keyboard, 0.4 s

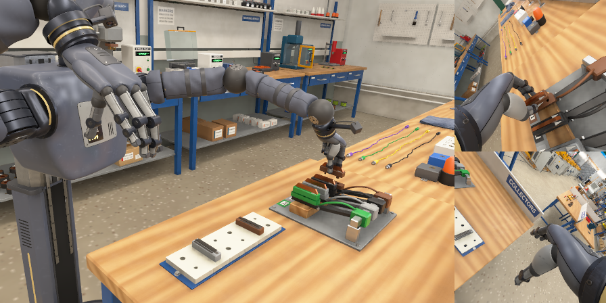R -147 167 499, 0 100 0, 92 0 -38, 96, tips 15 -12 123, 21 106 124, 4 106 125, -13 107 122, -28 104 102. L 362 406 1037, 1 100 0, -68 1 -73, 15, tips 15 -31 124, 24 -60 125, 6 -61 125, -10 -43 56, -22 -42 51. Base. Camera 1392, 2 34 94, 100 -6 0

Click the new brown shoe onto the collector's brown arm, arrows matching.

L> f2 x14
